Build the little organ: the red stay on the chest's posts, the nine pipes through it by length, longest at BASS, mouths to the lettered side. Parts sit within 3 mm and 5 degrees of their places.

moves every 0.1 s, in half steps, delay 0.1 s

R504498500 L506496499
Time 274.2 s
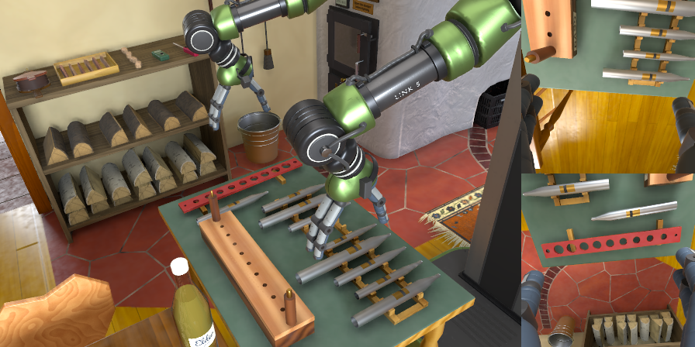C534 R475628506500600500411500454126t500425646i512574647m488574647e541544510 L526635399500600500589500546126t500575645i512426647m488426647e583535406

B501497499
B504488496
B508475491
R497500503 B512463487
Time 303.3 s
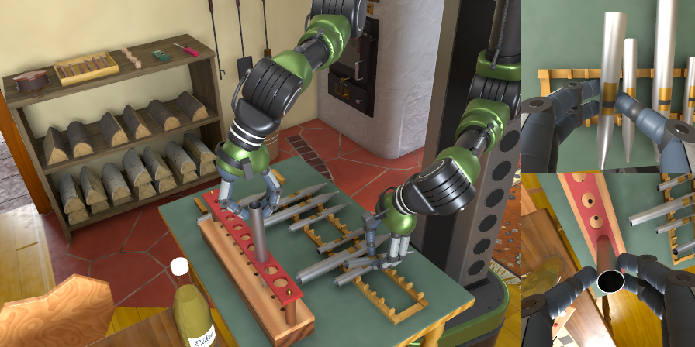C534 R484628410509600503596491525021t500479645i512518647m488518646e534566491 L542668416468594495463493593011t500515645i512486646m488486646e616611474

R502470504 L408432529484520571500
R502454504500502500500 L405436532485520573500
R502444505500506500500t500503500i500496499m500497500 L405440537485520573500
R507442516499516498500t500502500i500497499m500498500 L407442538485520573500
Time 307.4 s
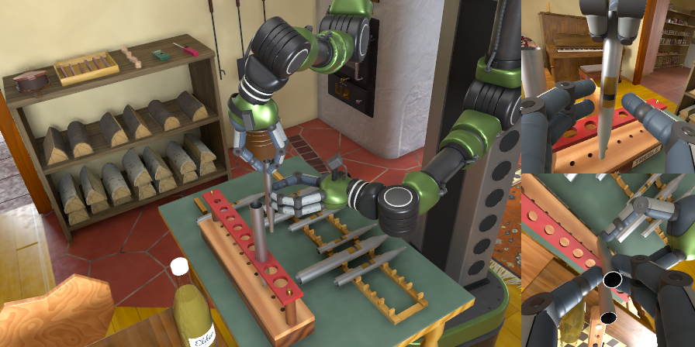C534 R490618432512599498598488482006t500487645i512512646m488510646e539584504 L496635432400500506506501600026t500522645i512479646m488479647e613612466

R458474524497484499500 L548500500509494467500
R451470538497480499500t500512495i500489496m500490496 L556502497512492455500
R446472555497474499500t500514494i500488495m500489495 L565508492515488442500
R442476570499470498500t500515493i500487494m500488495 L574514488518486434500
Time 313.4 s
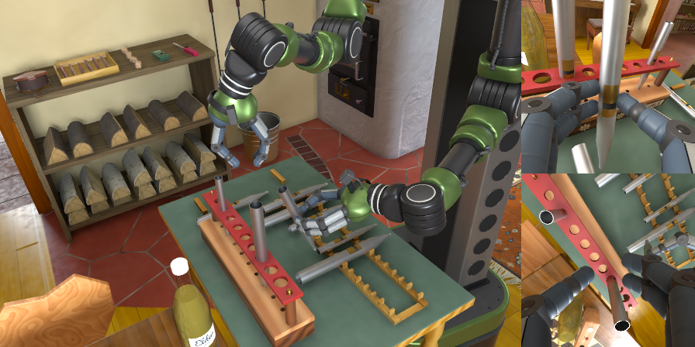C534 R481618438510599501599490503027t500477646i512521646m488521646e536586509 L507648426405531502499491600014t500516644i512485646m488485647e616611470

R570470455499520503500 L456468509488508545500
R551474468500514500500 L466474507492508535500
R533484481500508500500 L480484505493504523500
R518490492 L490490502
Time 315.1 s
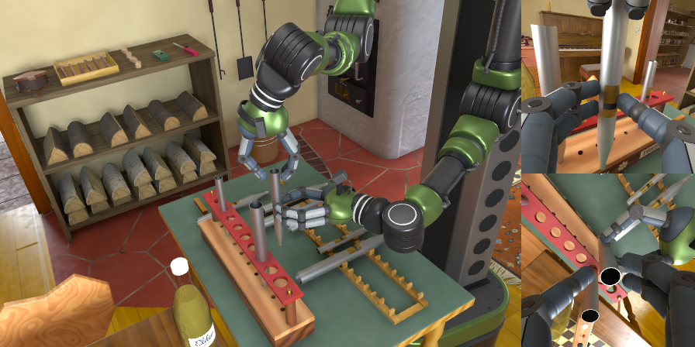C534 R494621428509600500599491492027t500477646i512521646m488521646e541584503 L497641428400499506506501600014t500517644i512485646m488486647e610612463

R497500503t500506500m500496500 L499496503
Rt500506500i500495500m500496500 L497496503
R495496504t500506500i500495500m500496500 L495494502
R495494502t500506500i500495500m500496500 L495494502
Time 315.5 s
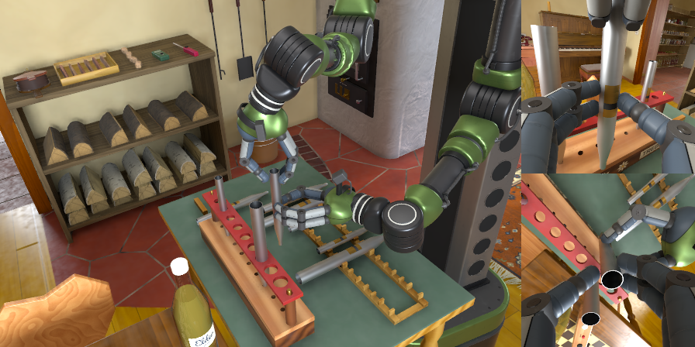C534 R493621428509600499599491492016t500484646i512517646m488517646e541584503 L497641428400499506506501600014t500517644i512485646m488486647e610612463

R495494502t500500499i500500499m500495500 L495494502t500489496i500510497m500511496
R495496502t500505498i500497499m500498499 L495496502t500496499i500503499m500504499
R497496503t500511495i500492497m500494497 L495496502t500501500i500499500m500499500
R495496504t500517493i500488496m500490496 L495496502t500502500i500498500m500498500
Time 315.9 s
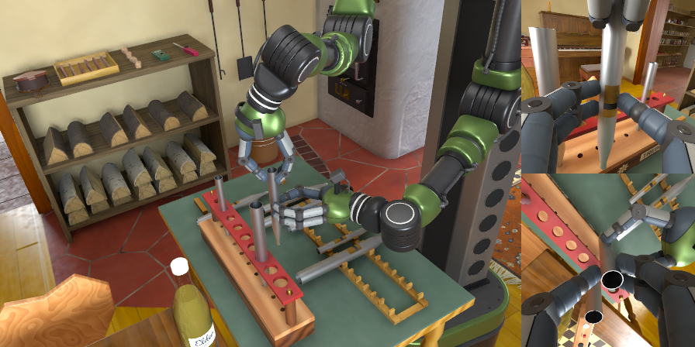C534 R492621428509600499599491492013t500485646i512515647m488514647e541584503 L496641428400499506506501600015t500517645i512485646m488485647e610612463

R495494504t500513495i500490497m500491497 L495494502t500503500i500497500m500497500
R495494502i500490496 Lt500504500i500496500m500496500
R495494502t500511495 Lt500507500i500493500m500491499
R490492502i500489496 L512496501t500505500i500493500
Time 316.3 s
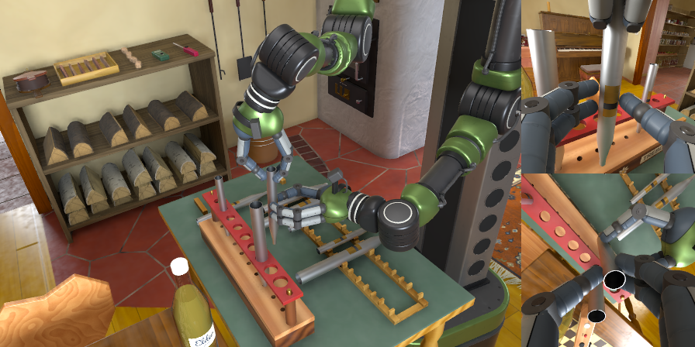C534 R492621428509600499599491492010t500488645i512515647m488515646e540584503 L495640428400499506506501600021t500521645i512482646m488482647e609612463

R486488504 L525498502m500495500
R481482502501496497500 L536498501500498491500
R481474502505490496500t500512495m500490496 L538498500502496481500t500501500
R479460503506482493500t500513494i500488496m500489496 L541500499506494464500
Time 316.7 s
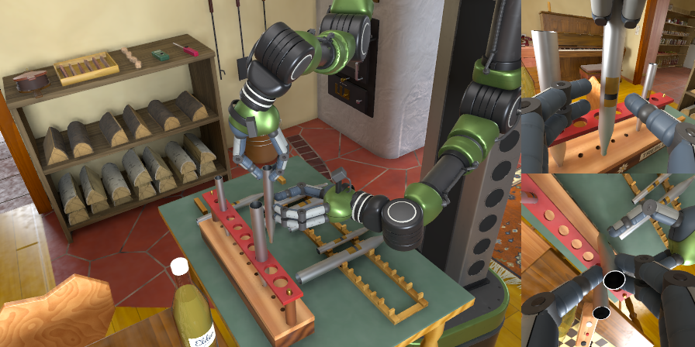C534 R490619428509600499599491492010t500488645i512515647m488515646e539583503 L497640428400500506506501600033t500525645i512475646m488475647e611612464

R477450508506476493500t500515493i500486495m500488495 L545502497509490452500
R465448520503470497500t500516493m500487495 L554508497509488439500
R454454534499468498500 L560514497510484431500
R442466542496468502500 L565522499512482424500
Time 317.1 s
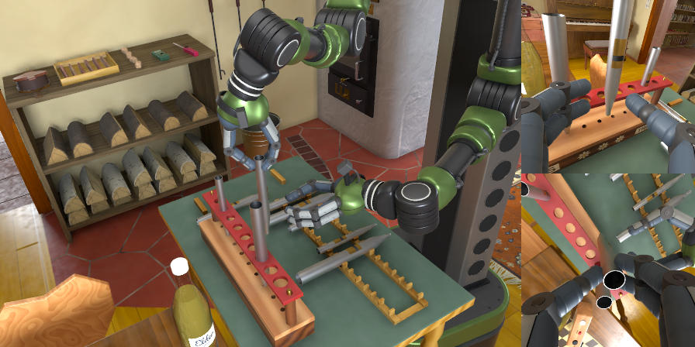C534 R486613429513599504599487503009t500488645i512515647m488514646e536579501 L504641427402522503502496600034t500526645i512475646m488475647e616611470

R439480541495470502500 L567530502513480422500
R444490532495474504500 L569536506513480422500
R454496519495478504500 L569542512513478422500
R464496508495484504500 L570546519513478422500
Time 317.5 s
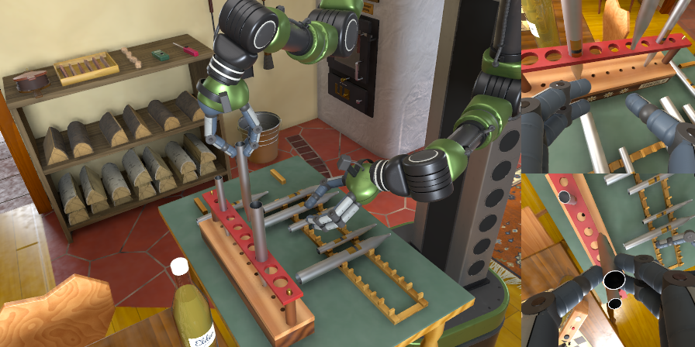C534 R478609434511599504598488518009t500488645i512515647m488514646e532580505 L513645427416555497492492599034t500526645i512475646m488475647e620610474

R474496501 L569552526513476424500
R484496499 L565556532513474424500
L560560536514472425500
L551562538515472427500
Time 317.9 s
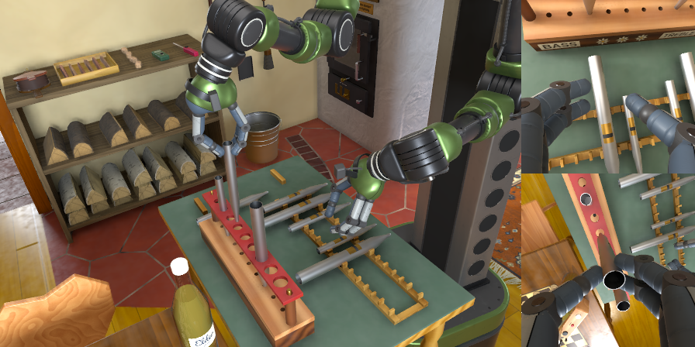C534 R472609435509600503596490527009t500488645i512515647m488514646e530580506 L525655430450587494474492596034t500526645i512475646m488475647e622610474

L542564534515472432500
L528558527514476443500
L517552519511480456500
L509544511508488470500
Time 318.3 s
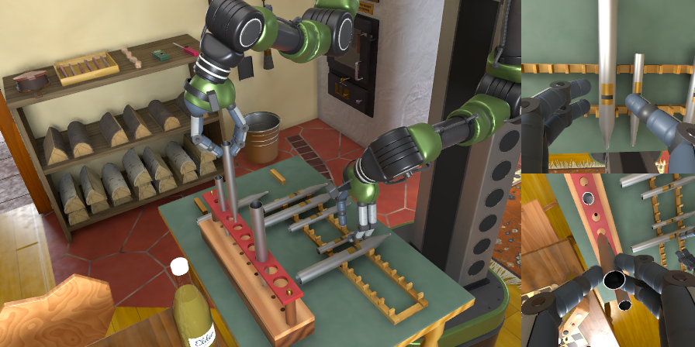C534 R471609435509600502596491527009t500488645i512515647m488514646e529580506 L533664434482598496460497592034t500526645i512475646m488475647e620611469

R502498504 L505538506505492482500
L503526503
hold
hold
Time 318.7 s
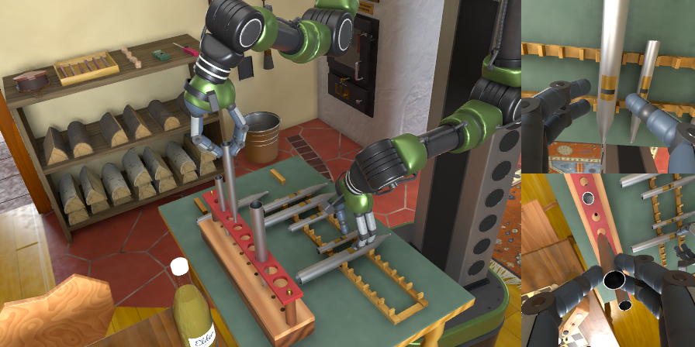C534 R471609435509600502596491527009t500488645i512515647m488514646e529580506 L535672436500600500453500588034t500526645i512475646m488475647e616611466

hold
hold
R499512503501502497500 L499514503
R498526501501504497500 L499528503
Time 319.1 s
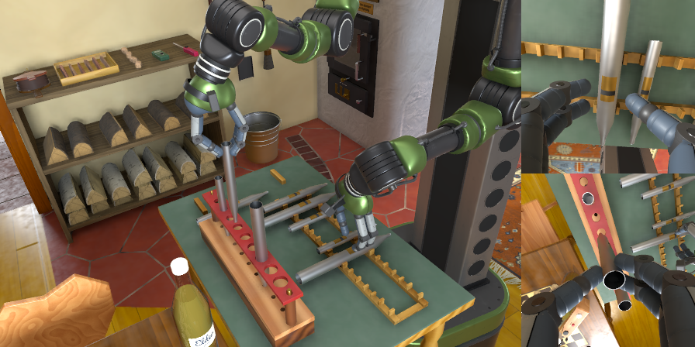C534 R471609435509600502596491527009t500488645i512515647m488514646e529580506 L535673436500600500453500588034t500526645i512475646m488475647e616611466

R498544501 L499542503
R499558503501502497500 L501548502
R501566502 L502544504
R502568504 L502538504
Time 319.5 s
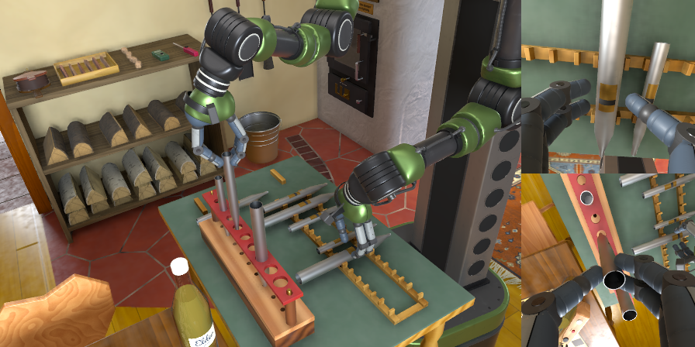C534 R471615435511599503596489525009t500488645i512515647m488514646e529580506 L534678436500600500453500588034t500526645i512475646m488475647e616611466

R501564502 L502528504
R502558504 L501518502t500497501i500503501m500504500
R502550504 Lt500496501i500504501m500505500
R502542504 Lt500496500i500505500m500505500
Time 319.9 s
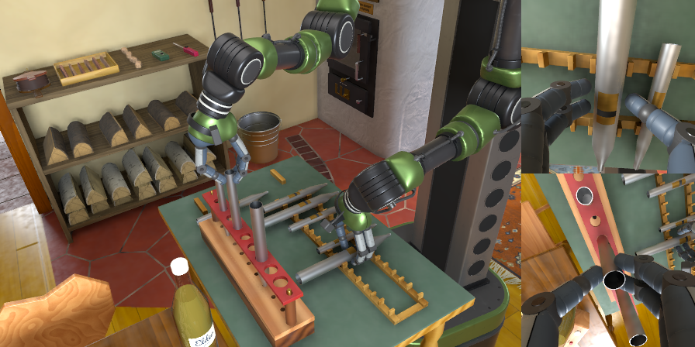C534 R471625435511599503596488525009t500488645i512515647m488514646e530582507 L535683436500600500453500588033t500526645i512475646m488476647e615611466

R501534502 Lt500494500i500506500m500505500
R501528502t500515494i500485494 Lt500494500i500506500m500505500
R501524502 Lt500499500i500502500m500501500
R502522504 L501498502t500494498i500505498m500505498
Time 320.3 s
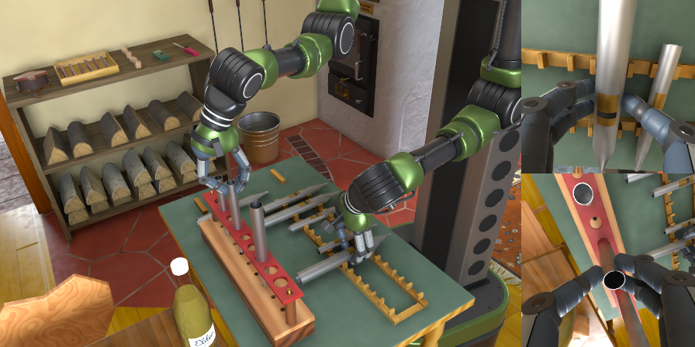C534 R471632435511599503596488525009t500488645i512514647m488514646e531583508 L534684436500600500453500588024t500521646i512480648m488480647e615611466

R502518504 L501488502t500487495i500510496m500510496
R501516502 L501474502t500482492i500514494m500514494
R501510502 L501464502502504504500i500513495m500513495
R501506502t500511495i500489496m500490496 L500460500503508512500t500483493i500514495m500514495
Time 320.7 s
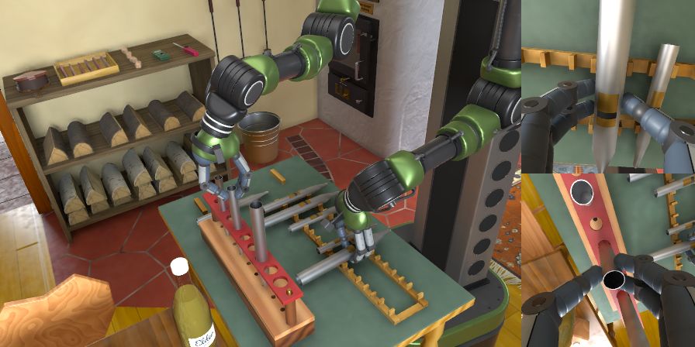C534 R471635435511599503596488525009t500488645i512514646m488514646e531583508 L534682436500600500453500588021t500520645i512481647m488481646e615611466

Rt500504499i500496499m500497499 L499462498507514521500
Rt500499500i500501500m500501500 L498462495509520529500t500484494i500515495
R502502504t500498500i500502500m500502500 L490462492512524541500
Rt500497500i500503500m500503500 L481458487512528550500
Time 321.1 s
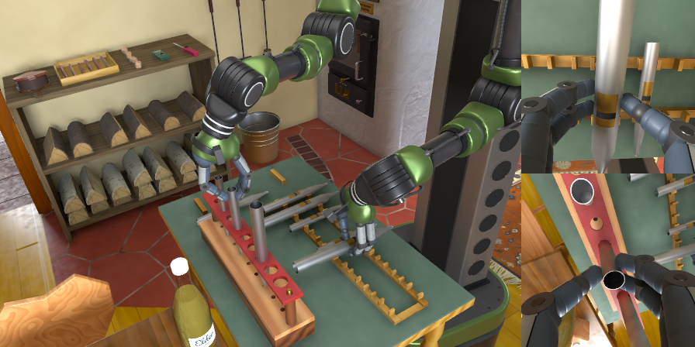C534 R471636435511599503596488525012t500486646i512516647m488515646e531583508 L534676436489599504460492591021t500519645i512481647m488481646e617611467

Rt500496500i500504500m500504500 L472456482513528558500
R502498504t500491500i500507500m500508500 L463454477511526563500
R501484502t500493500i500505500m500505500 L457456473509524568500
R501470502i500502500m500502500 L452456471506520570500
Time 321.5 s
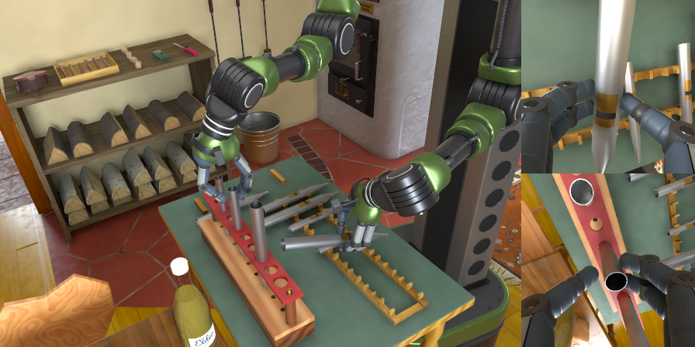C534 R471636435511599503596488525024t500480646i512521647m488521646e531583508 L529670433461591514479476595021t500519645i512481647m488481646e616611469

R503448501t500499500 L447456471502516572500
R507428501499500503500t500496500i500503500m500503500 L444454473500512572500
R524410495499498503500 L443454476496508572500
R543398489500496504500 L444452479492504574500
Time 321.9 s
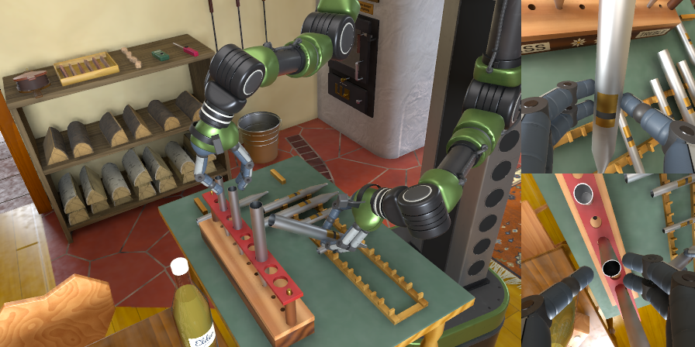C534 R471628435511599503596489525030t500476646i512523647m488523646e531583508 L520663429432570521498470595021t500519645i512481647m488481646e612612467

R569396482500496504500 L449450484488500574500
R588398475500496504500 L453446488485498573500
R599406472497496503500 L458442495481496570500
R601414471497496503500 L461440500478494567500
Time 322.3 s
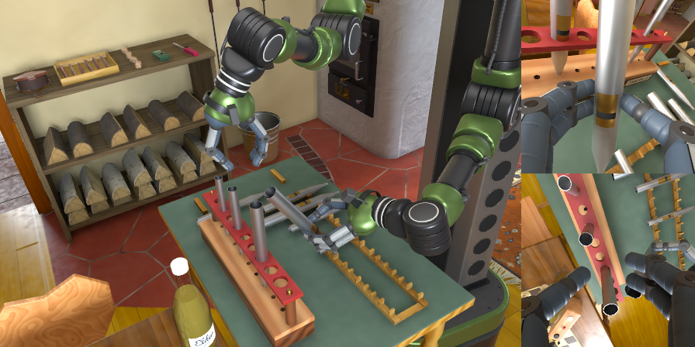C534 R479615432508600503596491527034t500474646i512525647m488525646e534583506 L512656426412544519508475597021t500519645i512481647m488481646e610612465

R591424474 L464438503475492562500
R580432477499498503500 L469442503476490553500
R562444483501498502500 L472448502478492543500
R547456487501498502500 L476458500482494532500
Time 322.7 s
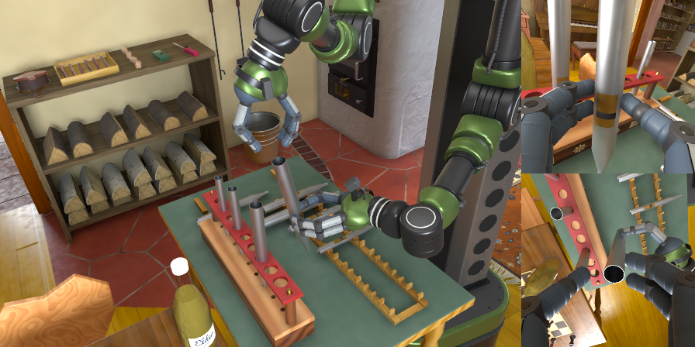C534 R494602427506600501596494529034t500474646i512525647m488525646e540582502 L505646426402514512511491599021t500519645i512481647m488481646e610612465

R529472496 L482470499
hold
hold
hold
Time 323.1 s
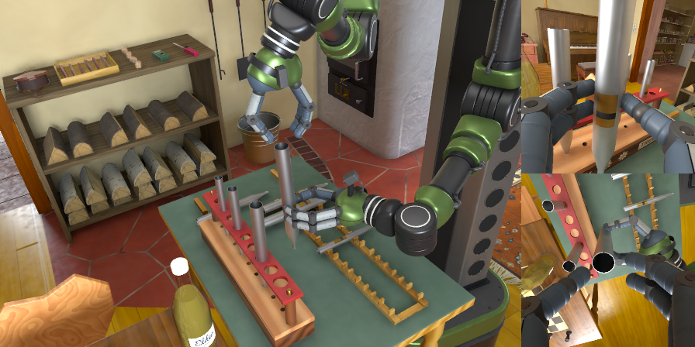C534 R499597425505600502595494529034t500474646i512525647m488525646e543581500 L502640425400501509509500600021t500519645i512481647m488481646e610612464

hold
L502498504499500507500
R501500502 L501500506499500512500
R501512502500502500500
R502524504498506501500
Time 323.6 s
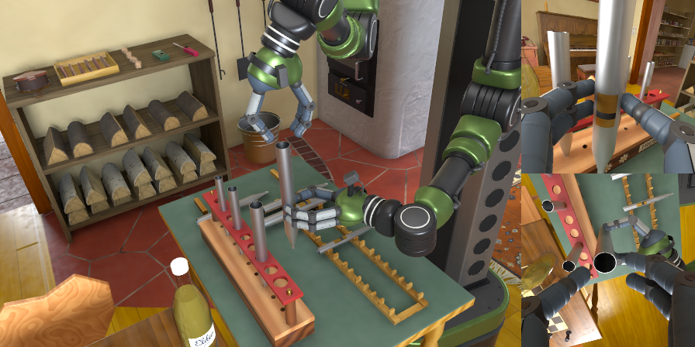C534 R500597425506600502595494529034t500474646i512525647m488525646e543581500 L502640425400499509509500600021t500519645i512481647m488481646e610612464

R502536504500508500500
R502540504500508500500
R502536504500508500500
R502530504
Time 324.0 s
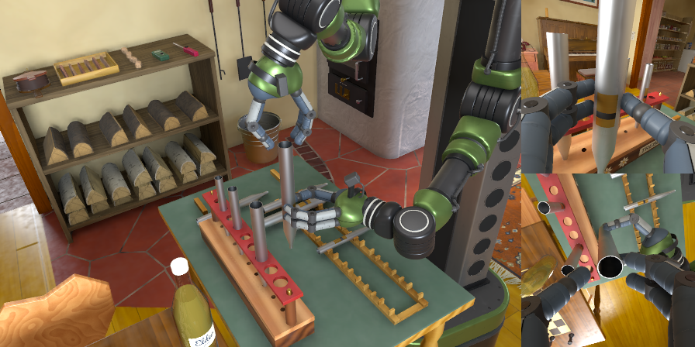C534 R499601425506600502596494526034t500474646i512525647m488525646e543582501 L502640426400495509509501600021t500519645i512481647m488481646e610612464

R502520504
R502514504t500505500i500495500m500496500
R499506503 L499496503
Rt500505500i500494500m500496500 L497496503t500485495i500516494
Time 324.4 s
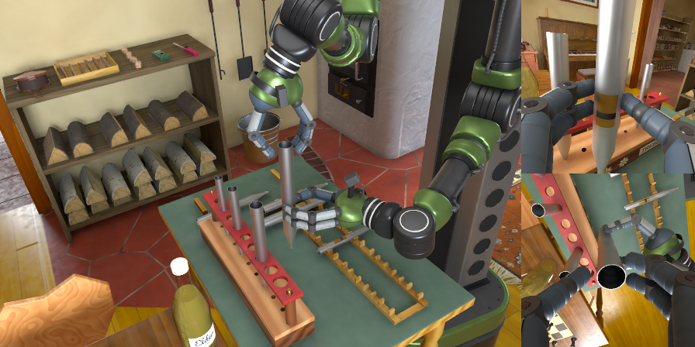C534 R499605425506600502597494524033t500474646i512524647m488524646e544584502 L502640426400496509509501600021t500519645i512481647m488481646e610612464

R496498502t500505500i500494500m500496500 L495494502
R495496502t500505500i500494500m500496500
Rt500505500i500499500m500496500 L495494502
R495496504t500500499m500496500 Lt500488496i500512496m500511497
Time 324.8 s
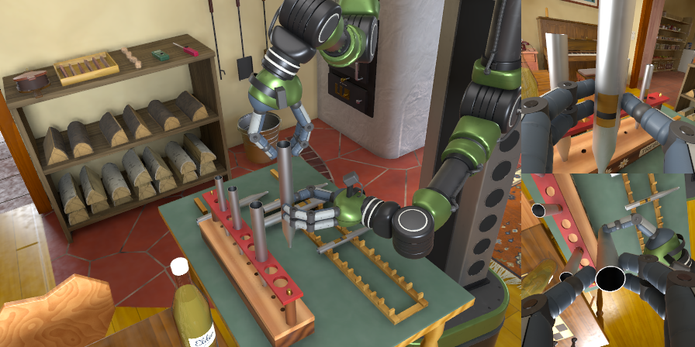C534 R499606425506600502597494524022t500480646i512519647m488519646e543584502 L501640426400496509509501600021t500520645i512481647m488481646e610612463

R495496504t500499499m500495500 L495494502t500496499i500504499m500504499
R495496504t500507498i500492498m500496499 L495494504t500501500i500499500m500499500
R495494502t500515495i500488496m500493497 L495494502t500502500i500498500m500498500
R495494502t500516495 L495496504t500503500i500497500m500497500
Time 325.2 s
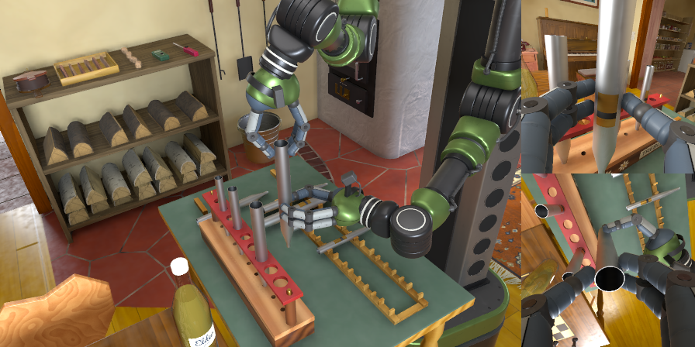C534 R498605426506600502597494524020t500480645i512518647m488517647e543583502 L500639426400496509509501600023t500521645i512480647m488480647e609612463

Rt500514495m500493497 L495496502t500504500i500496500m500496500
R495494504i500489496m500492497 L499496503
R491492504i500488496m500491497 L510496502i500497500
R486490504 L524498500
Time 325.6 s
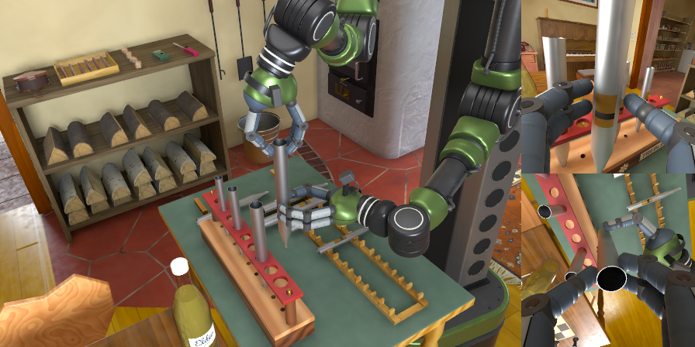C534 R497605426506600502597494524018t500483645i512518647m488517646e543583502 L499639426401495509509501600031t500525645i512476647m488476647e609612463

R482486504500496500500i500487496 L533500500502498495500m500499500
R480482500500492500500t500514495 L537500503504494485500
R482476495500486500500t500515494i500486495m500489496 L535502508509492472500t500501500
R487470486498480501500t500517493i500484494m500488495 L532504516513488461500t500499500i500501500m500501500
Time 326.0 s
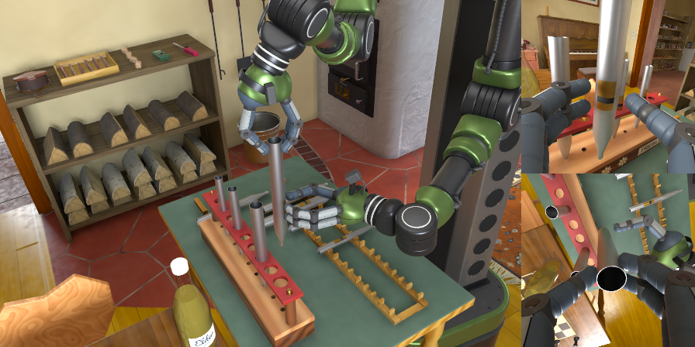C534 R495603426506600502597494525018t500483645i512518647m488517646e541582501 L503639426400498508508500600033t500526645i512475647m488475647e611612465

R497464470498474501500 L519510531515486451500t500495499i500505499m500504499
R510462454498468501500 L505514544518484443500t500498500i500502500m500502500
R520462438500464500500 L487520559519482441500t500494499i500506499m500505499
R526466427500462500500 L473524565519482441500t500501500i500499500m500499500
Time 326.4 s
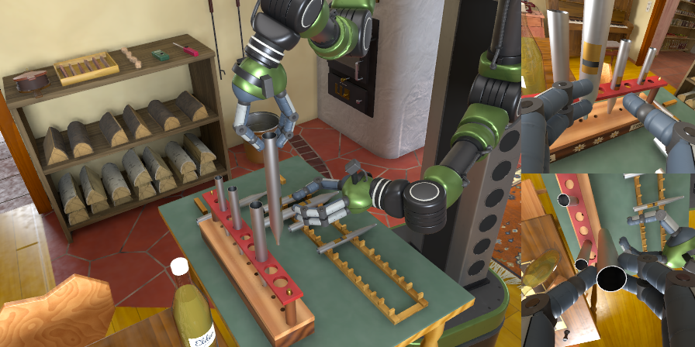C534 R493599422505600502593494537017t500483645i512518647m488517646e539578498 L506641429402521502500491600028t500523645i512477647m488477646e618611472

R526470418500462500500 L461528573518484443500i500499500m500499500
R525476414500460500500 L453528574517484446500t500503501
R516482416498460501500 L445528578516486449500
R509488423497460499500 L442528579515486451500
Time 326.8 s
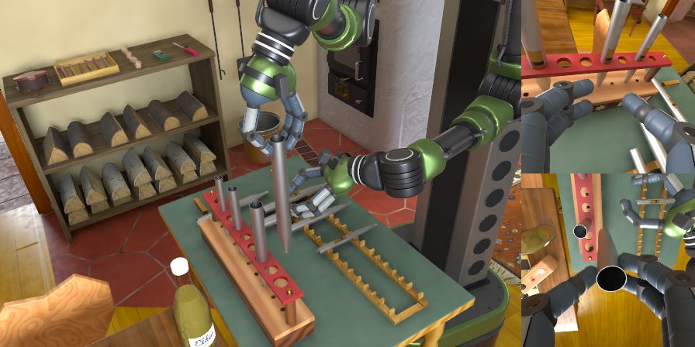C534 R496595411505600504585494553017t500483645i512518647m488517646e539569491 L502645438412547498489484598028t500523645i512478647m488478646e623610471

R499494435497462499500 L435530580516486453500
R490496450497466499500 L433532584516486453500
R486496465498472501500 L427532586516486453500
R483496477498478501500 L423532592517486450500
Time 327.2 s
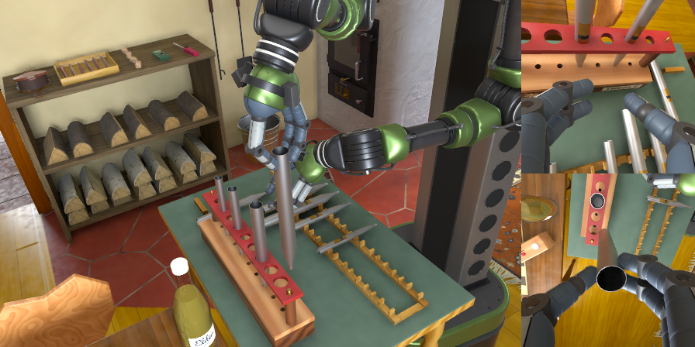C534 R497593399504600505571494570017t500483645i512518647m488517646e538559485 L493651449428569496476481595030t500524646i512477647m488477646e617611464

R484496485498484501500 L419536596517486446500
R484498490 L414540601518484443500
R489498496 L411542604519484441500
L413542603520482438500
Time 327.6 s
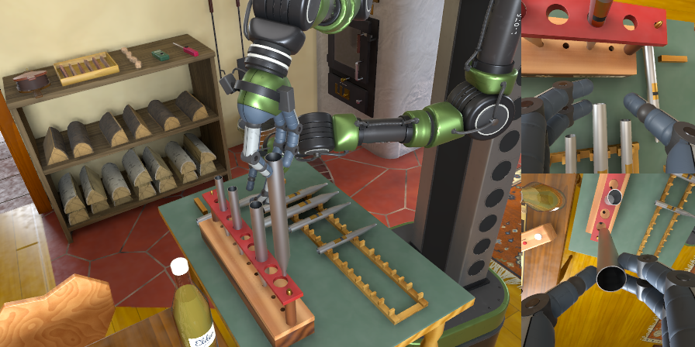C534 R494593394504600505562494578017t500483645i512518647m488517646e536554484 L480658465453588499462481591030t500524646i512477647m488477646e599612460

L422538595519484441500
L433534585517484446500
L448526570515486456500
L463520554510490465500
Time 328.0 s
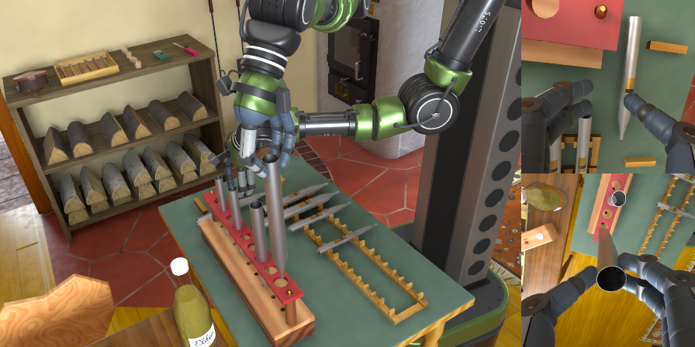C534 R493593394504600504562494578017t500483645i512518647m488517646e536553484 L468665480483598505449486585030t500524646i512477647m488477646e573605461

L478512534507494477500
hold
L497500508
hold
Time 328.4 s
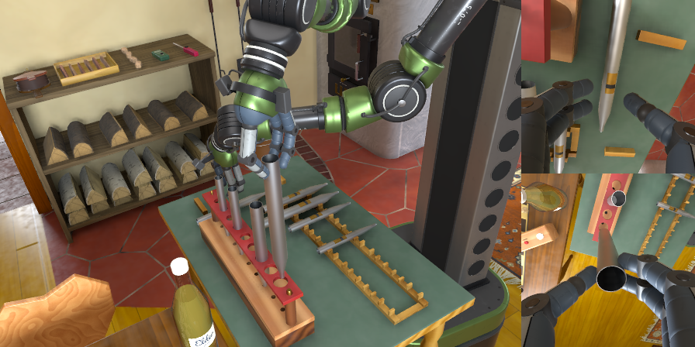C534 R493593394503600504562494578017t500483645i512518647m488517646e536553484 L463668487499600510444491582030t500524646i512477647m488477646e559599463

hold
hold
R501510502503500501500 L501516506494502501500
R500522500503500503500 L499532512488506499500
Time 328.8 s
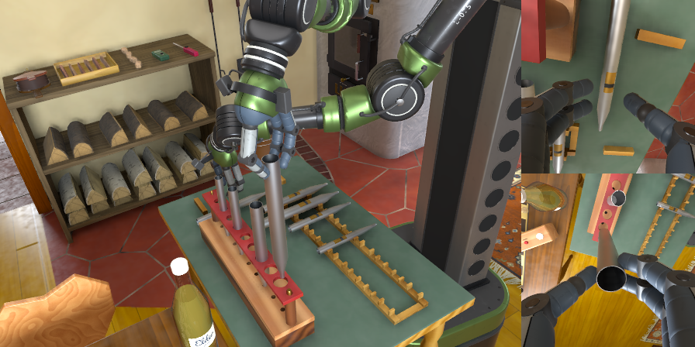C534 R494593394503600504562494578017t500483645i512518647m488517646e536553484 L463668487499599510444491582030t500524646i512477647m488477646e559599463

R500542500 L499548516484508499500
R501556502 L499550516482510499500
R502566504 L499546512
R502568504 L500540509
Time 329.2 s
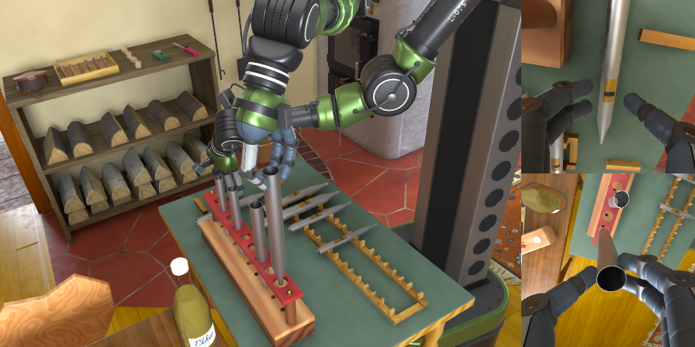C534 R493599393502600506562494578017t500483645i512518647m488517646e536553483 L462674488500600503446497584030t500524646i512477647m488477646e556597465

R502564504 L500540504
R502558504 L501544502
R502550504 L503544501
R502544504 L501536502
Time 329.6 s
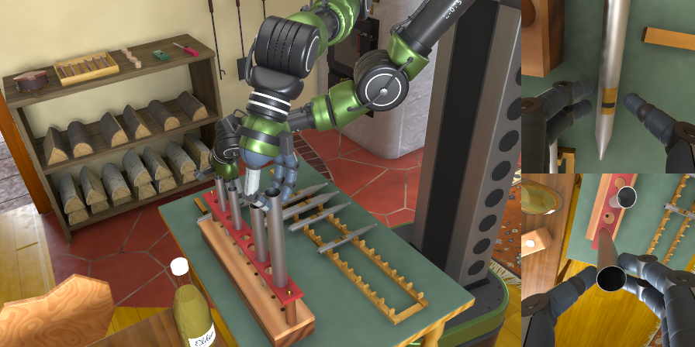C534 R493610393502600506562494578017t500483645i512518647m488517646e536554484 L462682489500600500448500585030t500524646i512477647m488477646e552594466

R502534504 L503526501
R502528504 L501516502t500495500i500504500m500503500
R502522504 L503508501i500505500m500504500
R502520504 Lt500494500i500505500m500504500
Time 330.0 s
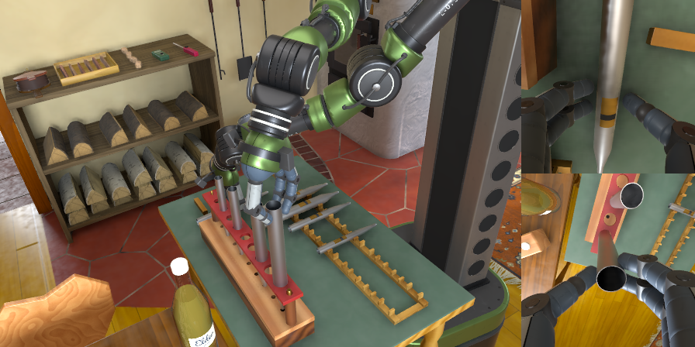C534 R493616393502600506562494578017t500483645i512518647m488517646e536554484 L462687489500600500448500585026t500522646i512479647m488478646e549591466

R502518504 Lt500494500i500505500m500504500
R502516504 Lt500497500i500505500m500504500
Rt500516494i500483493m500489496 Li500501499m500499500
R502504504t500512495i500487495m500491497 L503496503t500493497i500505498m500504499
